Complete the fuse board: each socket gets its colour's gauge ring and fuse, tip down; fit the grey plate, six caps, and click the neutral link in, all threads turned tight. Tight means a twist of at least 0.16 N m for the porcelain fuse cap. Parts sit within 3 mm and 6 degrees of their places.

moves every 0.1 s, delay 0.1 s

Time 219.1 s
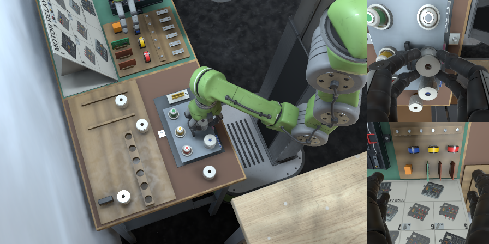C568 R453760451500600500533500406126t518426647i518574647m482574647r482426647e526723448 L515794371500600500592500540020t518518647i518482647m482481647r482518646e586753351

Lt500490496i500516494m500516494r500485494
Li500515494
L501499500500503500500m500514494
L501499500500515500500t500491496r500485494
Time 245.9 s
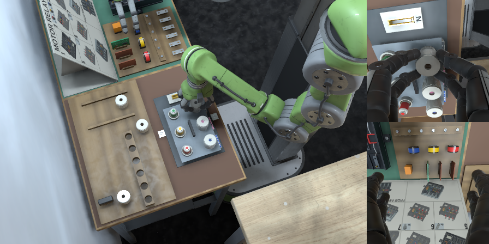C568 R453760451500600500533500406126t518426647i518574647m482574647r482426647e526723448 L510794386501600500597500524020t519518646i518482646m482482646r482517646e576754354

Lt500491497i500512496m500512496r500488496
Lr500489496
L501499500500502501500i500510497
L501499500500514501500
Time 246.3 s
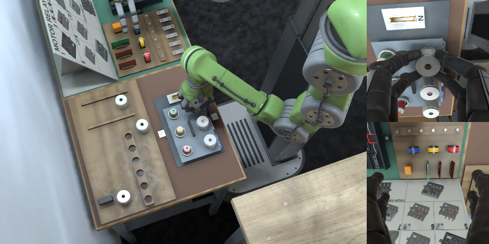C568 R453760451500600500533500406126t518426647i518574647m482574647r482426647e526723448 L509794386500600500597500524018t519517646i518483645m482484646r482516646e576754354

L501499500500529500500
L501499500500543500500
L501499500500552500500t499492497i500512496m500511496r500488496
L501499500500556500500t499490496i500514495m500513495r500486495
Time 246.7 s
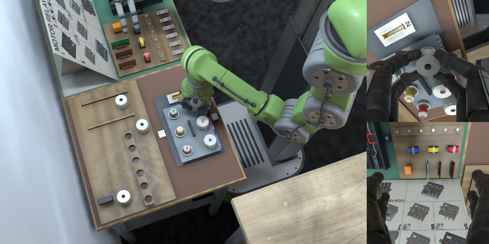C568 R453760451500600500533500406126t518426647i518574647m482574647r482426647e526723448 L509794386500600500594500467018t519517646i518483646m482484646r482516646e576753354

L501499500500557500500t499489496i500516494m500515494r500484494
L501499500500557500500t500488495i500517493m500516493r500484493
L501499500500557500500
L501499500500557500500
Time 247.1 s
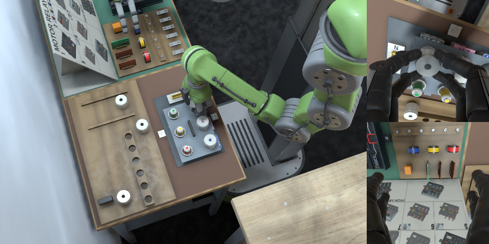C568 R453760451500600500533500406126t518426647i518574647m482574647r482426647e526723448 L509794386500600500538500407017t519516646i518483645m482484645r482515646e576752354

L502499500500557500500
L502499500500557500500
L502499499500557500500
L502499499500558500500
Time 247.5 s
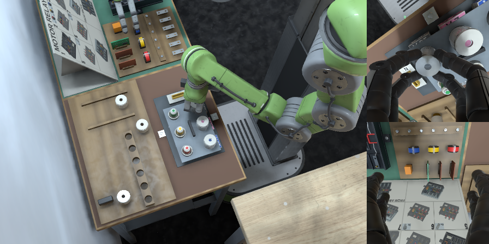C568 R453760451500600500533500406126t518426647i518574647m482574647r482426647e526723448 L509794386500600500456500410016t519516646i518483645m482484645r482515645e577750353

L501499499500557500500
L502499499500557500500
L501499499500557500500
L501499499500557500500
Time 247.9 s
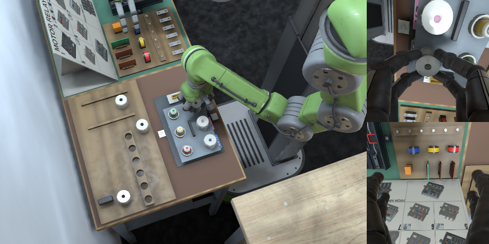C568 R453760451500600500533500406126t518426647i518574647m482574647r482426647e526723448 L509795386500600500404500474016t519516646i518483645m482484645r482515645e577748353

L501499499500557500500
L501499499500558500500
L501499499500557500500
L501499499500557501500
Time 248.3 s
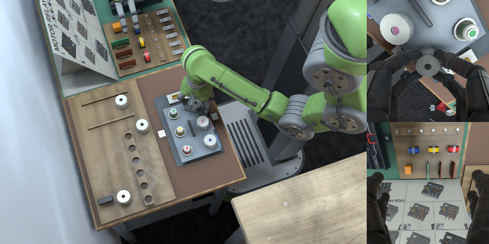C568 R453760451500600500533500406126t518426647i518574647m482574647r482426647e526723448 L510795386501600499416501555016t519516646i518483645m482484645r482515645e577745353

L501499499500557501500
L501499499500557500500
L501499499500557500500
L500499499500557500500
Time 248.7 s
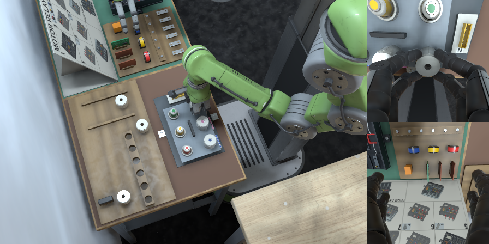C568 R453760451500600500533500406126t518426647i518574647m482574647r482426647e526723448 L510795386500600499486501599016t519516646i518483645m482485645r482515645e578743353

L500499499500556500500t499492497i501513495m501512496r501488496
L501499499500548500500t500497499i500504499m500504499r500496499
L500499500500537500500t500501500i500499500m500499500r500501500
Re500501500 L501499500500521500500t500501500i500499500m500499500e500492500
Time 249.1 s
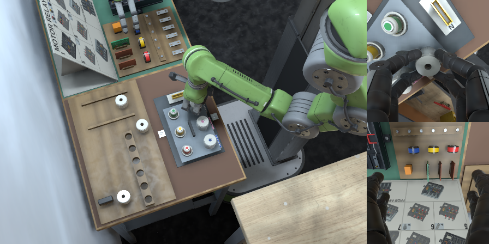C568 R453760451500600500533500406126t518426647i518574647m482574647r482426647e526723448 L510795386500600499553501585019t520517646i518482646m482484646r482516646e578740352

Lt500502500i500498500m500498500r500501500
Lt500502500i500498500m500498500r500501500
Lt500504500i500497500m500496500r500503500
Lr500503499
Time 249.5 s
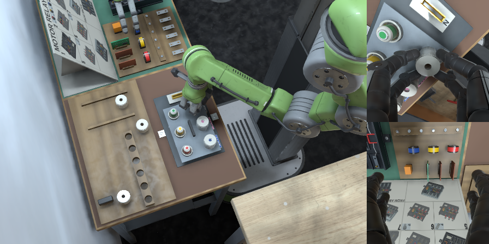C568 R453760451500600500533500406126t518426647i518574647m482574647r482426647e526723448 L510795386500600499559501581024t520520646i518480646m482481646r482519646e579739352

Lt500502500i500499500r500503499
L501500500500490500500i500499500r500502500
L501500499500476500500t499501500i500499500m500498500r500502501
L501500499500461500500i500498500r500502501
